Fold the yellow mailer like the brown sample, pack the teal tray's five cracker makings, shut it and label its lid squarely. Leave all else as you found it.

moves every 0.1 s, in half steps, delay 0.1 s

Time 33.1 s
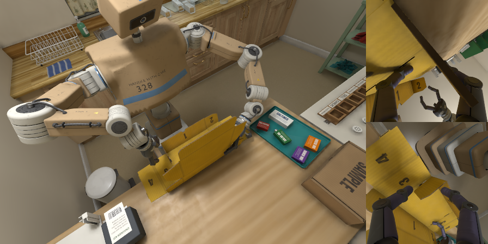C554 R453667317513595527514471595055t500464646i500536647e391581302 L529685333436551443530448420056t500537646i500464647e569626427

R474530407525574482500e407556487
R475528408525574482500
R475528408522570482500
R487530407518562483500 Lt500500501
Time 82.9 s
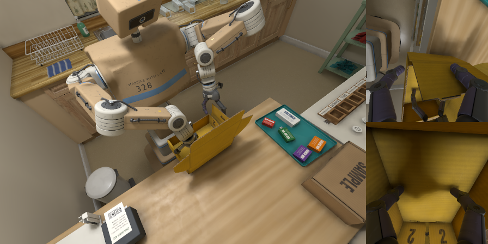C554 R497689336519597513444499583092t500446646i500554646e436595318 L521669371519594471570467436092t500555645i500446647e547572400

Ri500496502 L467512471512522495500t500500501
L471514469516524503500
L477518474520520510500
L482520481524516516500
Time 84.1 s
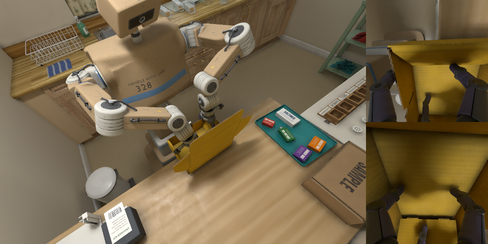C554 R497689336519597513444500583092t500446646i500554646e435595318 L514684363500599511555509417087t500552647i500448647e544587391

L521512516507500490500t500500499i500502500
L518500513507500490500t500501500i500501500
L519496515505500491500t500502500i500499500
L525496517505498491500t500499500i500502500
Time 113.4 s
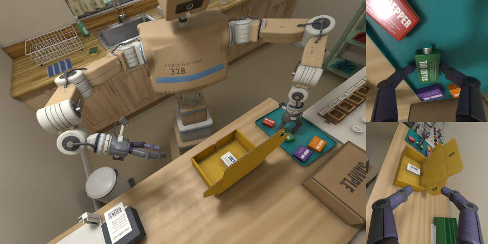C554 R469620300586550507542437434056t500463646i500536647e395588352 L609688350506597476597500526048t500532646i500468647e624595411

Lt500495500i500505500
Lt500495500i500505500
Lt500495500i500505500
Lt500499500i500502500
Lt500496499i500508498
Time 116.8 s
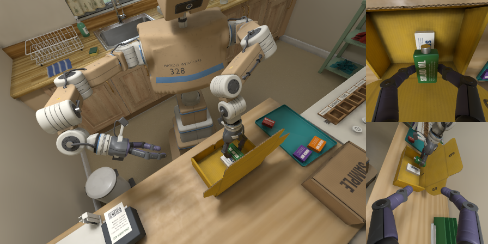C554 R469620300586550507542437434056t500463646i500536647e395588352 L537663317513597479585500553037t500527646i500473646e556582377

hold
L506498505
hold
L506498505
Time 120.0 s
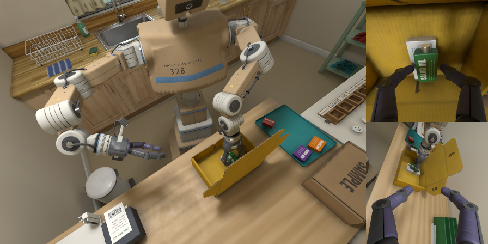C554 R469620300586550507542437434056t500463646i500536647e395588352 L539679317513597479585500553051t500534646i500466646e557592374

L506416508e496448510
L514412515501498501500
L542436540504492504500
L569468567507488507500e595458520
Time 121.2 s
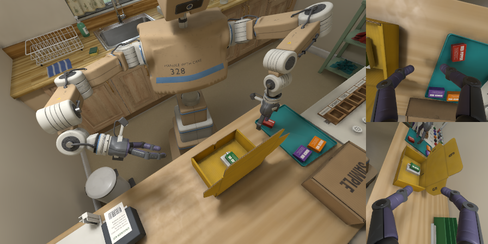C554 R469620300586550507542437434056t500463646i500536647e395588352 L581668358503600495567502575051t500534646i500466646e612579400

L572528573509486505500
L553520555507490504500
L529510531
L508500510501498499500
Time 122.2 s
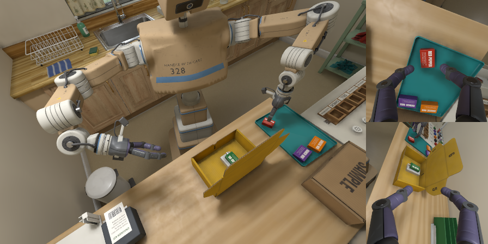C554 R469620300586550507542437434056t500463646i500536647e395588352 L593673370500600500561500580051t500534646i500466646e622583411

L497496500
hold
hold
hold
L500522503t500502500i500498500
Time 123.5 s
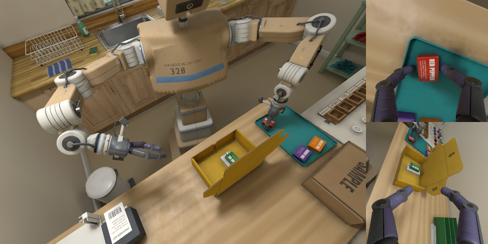C554 R469620300586550507542437434056t500463646i500536647e395588352 L593688369500600500561500580055t500536646i500465646e621592407

hold
Lt500495500i500505500
hold
L499498501t500495500
Lt500495500i500505500
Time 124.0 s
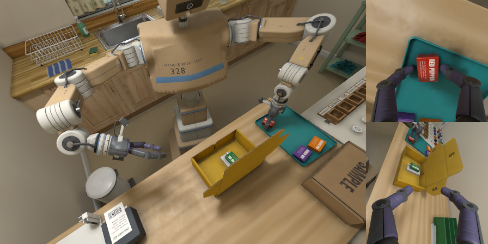C554 R469620300586550507542437434056t500463646i500536647e395588352 L594688369500600500561500580048t500532646i500468646e621592407

Lt500495500i500505500
Lt500495500
Lt500495500i500505500
Lt500499500i500502500
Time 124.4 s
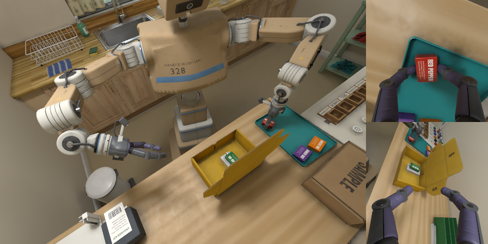C554 R469620300586550507542437434056t500463646i500536647e395588352 L593688369500600500561500580037t500526646i500472647e621592407

Lt500496499i500508498
Lt500492497i500513496
Lt500491497i500515496
Lt500490497i500515496
hold
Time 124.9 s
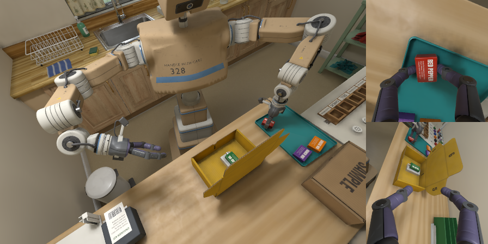C554 R469620300586550507542437434056t500463646i500536647e395588352 L593688369500600500561500580035t500526646i500474646e621592407

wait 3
L499492501
L499470501
L497444503500502500500e496464507
L490426496500510500500
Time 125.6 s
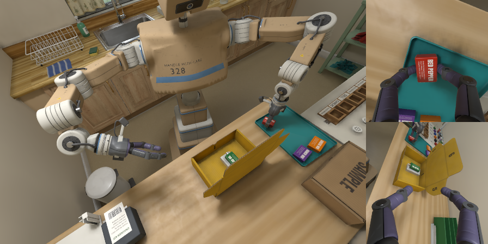C554 R469620300586550507542437434056t500463646i500536647e395588352 L593684369500600500561500579035t500526646i500474646e621591407

L478422486500524500500
L460440470500546500500
L447466458501564499500
L438474450500572500500
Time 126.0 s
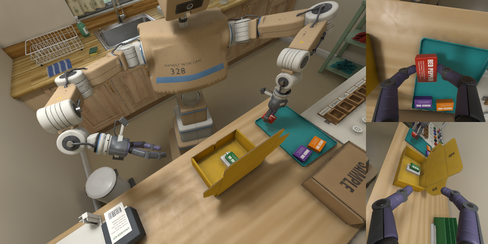C554 R469620300586550507542437434056t500463646i500536647e395588352 L587671364500600499579500561035t500526646i500474646e618581406

L436478451500572500500
L438478452500574500500e435476450
L436478451500576500500e429474453
L436480451499574501500
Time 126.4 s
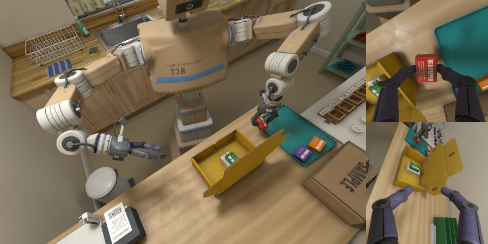C554 R469620300586550507542437434056t500463646i500536647e395588352 L572666351500600500600500503035t500526646i500474646e601575392

L438484452500574500500
L439488451500574500500
L439490451499574501500
L438494452499574501500
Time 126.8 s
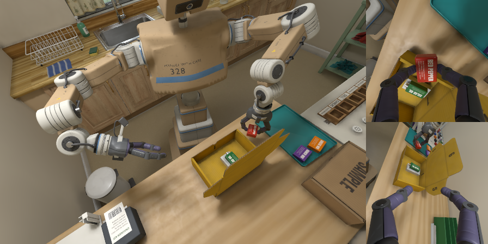C554 R469620300586550507542437434056t500463646i500536647e395588352 L560663341500600501590500456035t500526646i500474646e589573386

L439496454499572501500
L451496462497558500500
L465498474497544500500
L482498487499524501500
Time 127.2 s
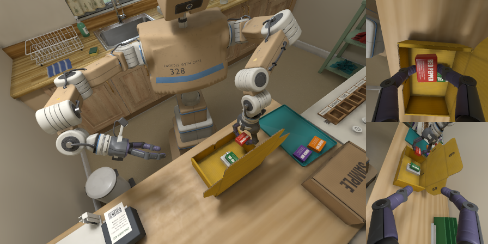C554 R468620300586550507542437434056t500463646i500536647e395588352 L548663332500600500559500419035t500526646i500474646e573574380

L497498497500508500500
hold
L502498504
hold
hold
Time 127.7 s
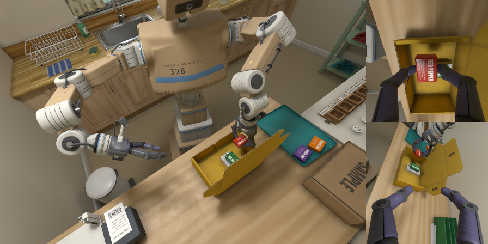C554 R469620300586550507542437434056t500463646i500536647e395588352 L546663330500600500553500415035t500526646i500474646e569575380

hold
L503498505
hold
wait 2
L502520504
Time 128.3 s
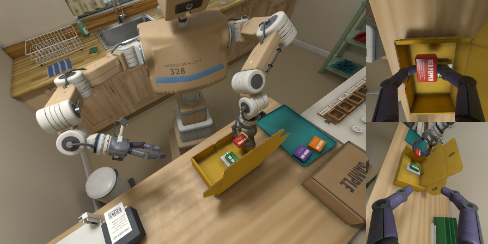C554 R469620300586550507542437434056t500463646i500536647e395588352 L546663330500600500553500415035t500526646i500474646e569575380

L502544504
L502556504
L502558504
L502556504
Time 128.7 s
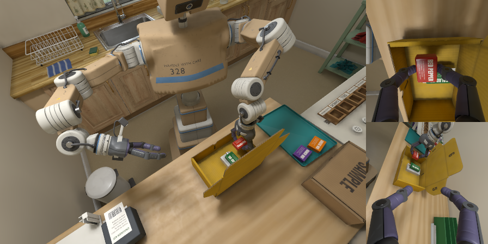C554 R469620300586550507542437434056t500463646i500536647e395588352 L546673331500600501553500415035t500526646i500474646e569582377

L502552504
L502544504e501542490
L503536503e502542491
L503528503e501536493
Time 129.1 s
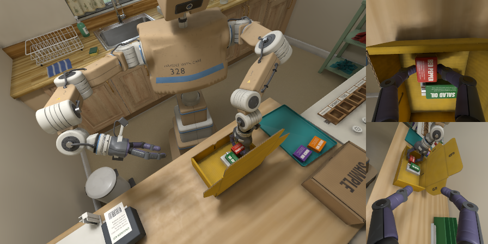C554 R469620300586550507542437434056t500463646i500536647e395588352 L546684331500600500553500415035t500526646i500474646e570590375

L502520504e497524495
L500508503e496512496
Le494504497
hold
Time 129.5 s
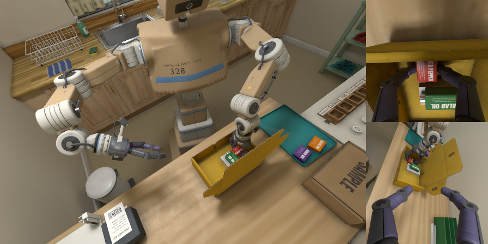C554 R469620300586550507542437434056t500463646i500536647e395588352 L546688331500600500553500415035t500526646i500474646e570593375

hold
Lt500493498i500511497
Lt500498499i500504499
Lt500501500i500499500
Lt500503500i500497500
Lt500505500i500495500
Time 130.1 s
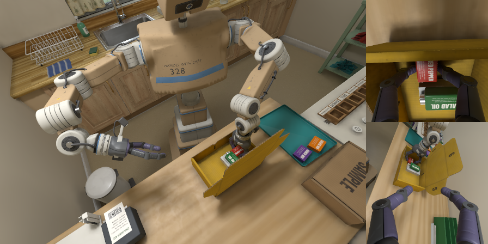C554 R469620300586550507542437434056t500463646i500536647e395588352 L546688330500600500553500415038t500527646i500473646e570593375

Lt500507500i500494500
Lt500505500i500496500
Lt500502500
hold
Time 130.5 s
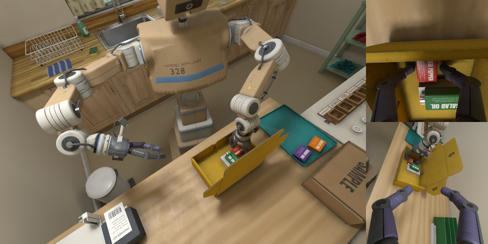C554 R469620300586550507542437434056t500463646i500536647e395588352 L546688330500600500553500415050t500534646i500467646e570593375

hold
L502492504
L502466504
L502438504
L502418504
L503406505
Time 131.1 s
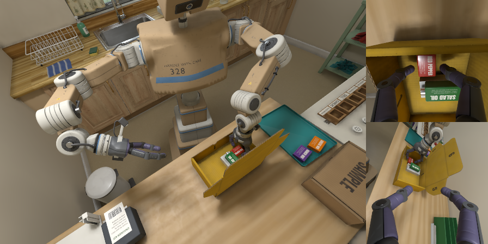C554 R469620300586550507542437434056t500463646i500536647e395588352 L546682330500600500553500415050t500533646i500467646e571589375

L515408513499500501500
L531424522496498504500
L567456539493496510500e594464542
L599484554489496515500
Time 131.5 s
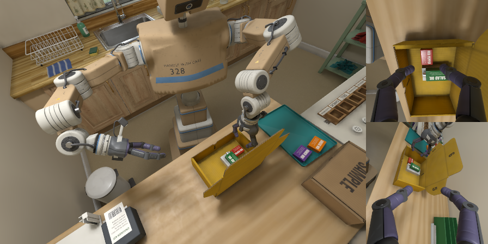C554 R468620300586550507542437434056t500463646i500536647e395588352 L551662333498600497554499416050t500533646i500467646e584574383

L615500552487496518500
L619508535488496519500
L621516506488494519500
L621522482488492519500
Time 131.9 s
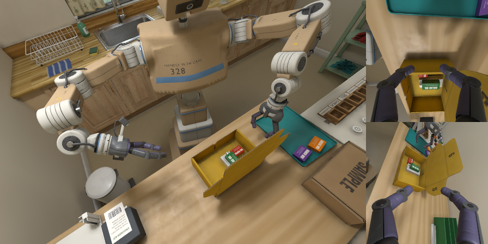C554 R469620300586550507542437434056t500463646i500536647e395588352 L572662341486598488557498418050t500533646i500467646e607576396

L618524464487492518500
L615526456487494518500
L614526454487494518500
L611526454487492515500
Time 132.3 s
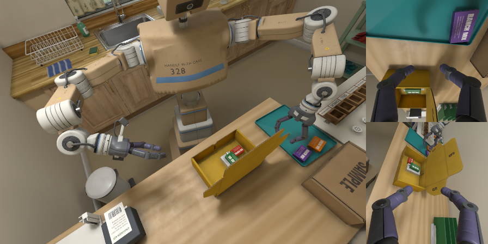C554 R469620300586550507542437434056t500463646i500536647e395588352 L598668334473594479561500421050t500533646i500467646e617585404

L590520463489492512500
L564514471491496510500
L532506486
L505498497497498500500
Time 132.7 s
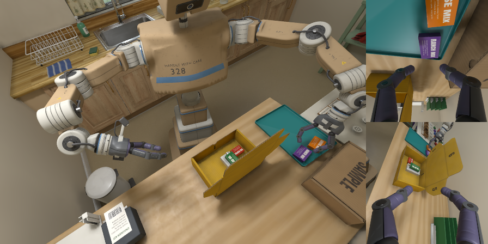C554 R469620300586550507542437434056t500463646i500536647e395588352 L619673325463588471564501423050t500533646i500467646e613596396

hold
hold
hold
hold
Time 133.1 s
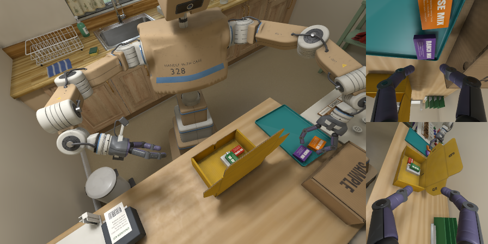C554 R469620300586550507542437434056t500463646i500536647e395588353 L619673325464588470565500424050t500533646i500467646e614596396

hold
L495496503
L495496503
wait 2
L495518506t500505500i500495500
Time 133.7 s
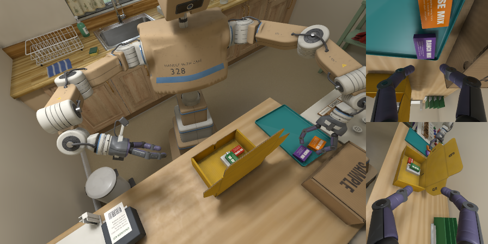C554 R469620300586550507542437434056t500463646i500536647e395588352 L619673324464588470565500424050t500533646i500467646e614596396

L492538506500502500500
L493544505
L495540506
L495530509
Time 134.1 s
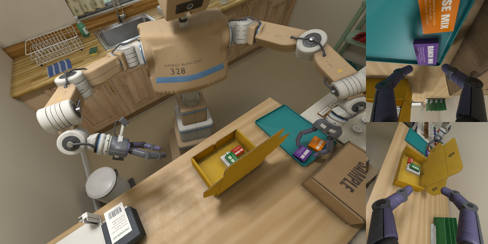C554 R469620300586550507542437434056t500463646i500536647e395588352 L618681325463588470564500423059t500538646i500463646e613602396

L493520510
L489514512
L489510512
L492510512
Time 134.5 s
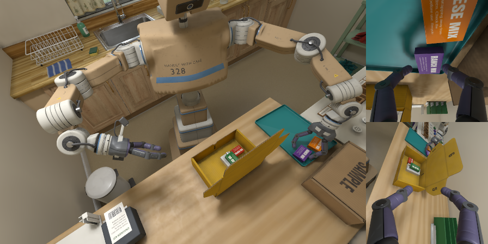C554 R469620300586550507542437434056t500463646i500536647e395588352 L617686326464588470564500423059t500538646i500463646e615603397

L495510509
L495506506
L496500504
hold
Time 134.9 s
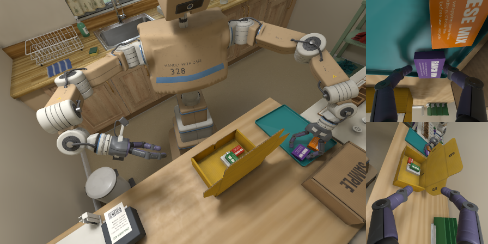C554 R469620300586550507542437434056t500463646i500536647e395588352 L616688327464588470564500423059t500538646i500463646e616604398

hold
Lt500495500i500505500
hold
hold
Lt500495500i500505500
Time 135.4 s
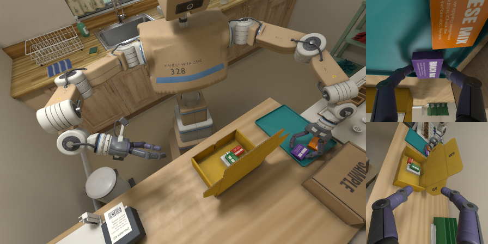C554 R469620300586550507542437434056t500463646i500536647e395588352 L616688327464588470564500423051t500534646i500467646e616604398

Li500504500
Lt500496500i500504500
Lt500498500
Lt500495499i500510498
Lt500491498i500515497
hold
Lt500489498i500515497
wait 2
Li500515496
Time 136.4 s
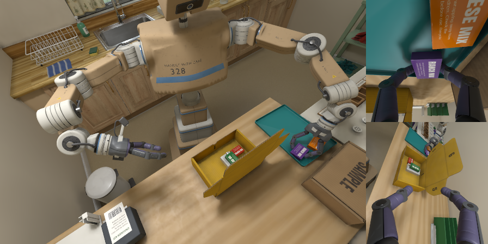C554 R469620300586550507542437434056t500463646i500536647e395588352 L616688327464588470564500423045t500531646i500470646e616604398

L497482503
L497456503
L492434506
L479422511
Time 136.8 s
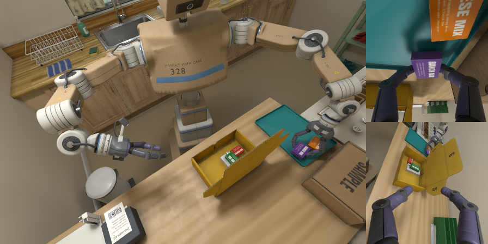C554 R469620300586550507542437434056t500463646i500536647e395588352 L615681327464588470564500423045t500531646i500470646e617599400

L450430520500502500500
L417450530500504500500
L393460538500506500500
L388468541
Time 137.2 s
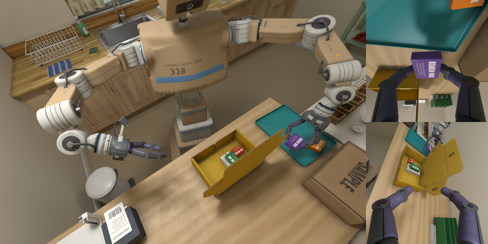C554 R469620300586550507542437434056t500463646i500536647e395588352 L600669333464588470562499422045t500531646i500470646e623592409

L383472535501504501500
L379474523501506501500e488486484
L378478504501506501500e471486458
L383486478501506501500e453486436
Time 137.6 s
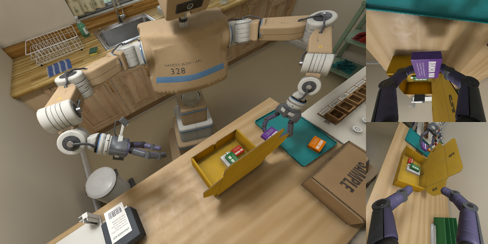C554 R469620300586550507542437434056t500463646i500536647e395588352 L577664337463588471560499420044t500531646i500470646e623590410

L384492458500506503500
L392494443499506501500
L395496438
L396496436500504500500
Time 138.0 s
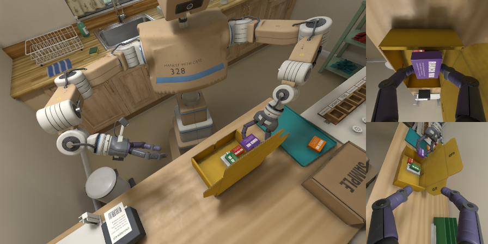C554 R469620300586550507542437434056t500463646i500536647e395588352 L550663325462588473557500418044t500531646i500470646e605588391

L396496436499504501500
L397496438499504501500
L411498444497504500500
L430498456
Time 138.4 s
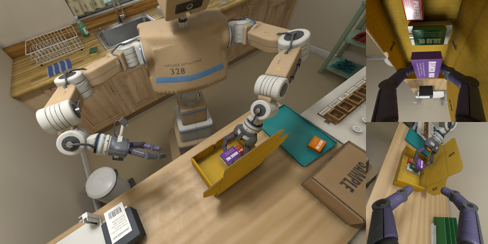C554 R469620300586550507542437434056t500463646i500536647e395588352 L530663313460588475554501416044t500531646i500470646e588589380

L457496473497502500500
L484496491
hold
hold
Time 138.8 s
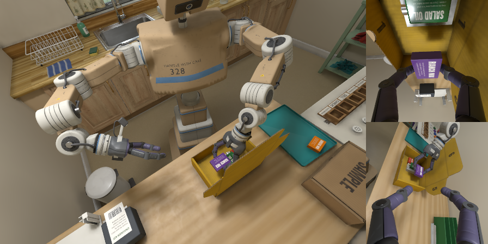C554 R469620300586550507542437434056t500463646i500536647e395588352 L522663308460588475553500415044t500531646i500470646e574590376

hold
hold
hold
L507498504
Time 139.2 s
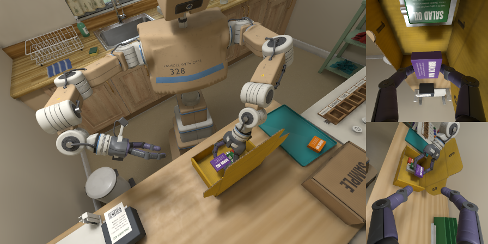C554 R469620300586550507542437434056t500463646i500536647e395588352 L522663307460588475553500415044t500531646i500470646e574590376

hold
hold
hold
L497510503500498500500
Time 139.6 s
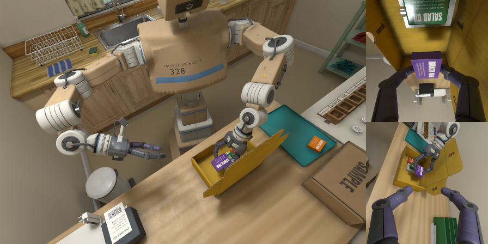C554 R469620300586550507542437434056t500463646i500536647e395588352 L522663307460588475553500415044t500531646i500470646e575591376

L492524500
L494544500500498500500
L500560503
L502564504
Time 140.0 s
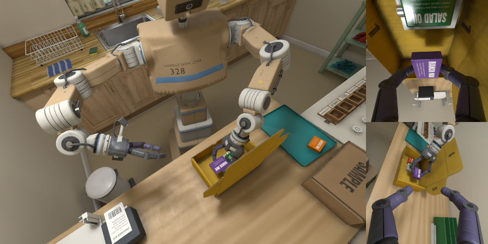C554 R468620300586550507542437434056t500463646i500536647e395588352 L521671307461588475554500416044t500531646i500470646e573594375

L502558504
L502550504
L502546504
L502534504
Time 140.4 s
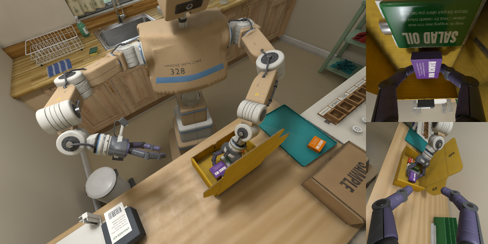C554 R469620300586550507542437434056t500463646i500536647e395588352 L521685307460588475554500416044t500531646i500470646e571605374

L502520504
L502508504
hold
L503498505
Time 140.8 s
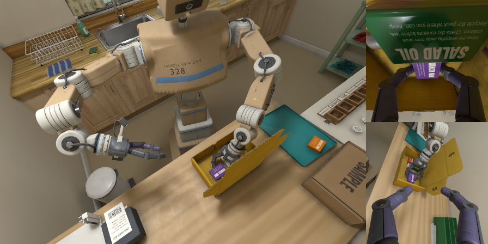C554 R469620300586550507542437434056t500463646i500536647e395588352 L521689307460588474554500416044t500531646i500470646e570607374

hold
Lt500492498i500511497
Lt500497499i500504499
Lt500501500i500499500
Lt500503500i500497500
Lt500505500i500495500
Lt500506500i500494500
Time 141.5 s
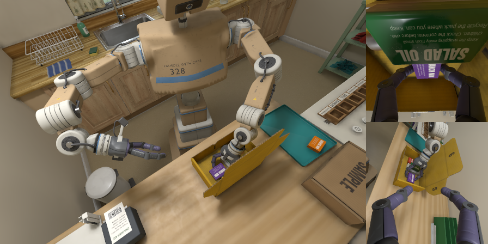C554 R469620300586550507542437434056t500463646i500536647e395588352 L521689307460588474554500416050t500533646i500467646e571607374

Lt500504500i500496500
Lt500501500i500498500
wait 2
L502492504
L502466504
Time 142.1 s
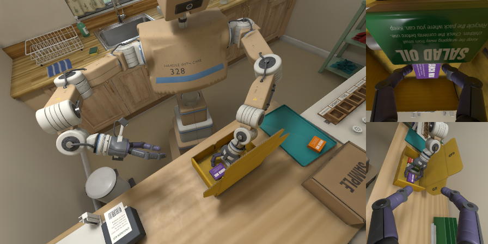C554 R469620300586550507542437434056t500463646i500536647e395588352 L521689307461588474554500416058t500537646i500463646e571607374

L502436504
L502414504e503444503
L503406505
L513410512503494500500
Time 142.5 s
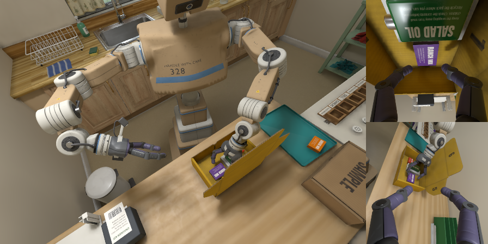C554 R469620300586550507542437434056t500463646i500536647e395588352 L521677307461588474554500416058t500537646i500463646e573599374

L532420521504484498500
L566452538507468498500
L594484554510456498500
L609496561511450497500e584484538
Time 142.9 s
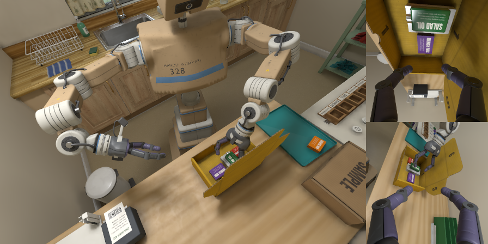C554 R469620300586550507542437434056t500463646i500536647e395588352 L532661312467590471569502427058t500537646i500463646e588588380

L614498562511446494500e576488541
L612498561511444494500e567494542
L615502558511444497500e560494543
L617506549510446495500e550498540
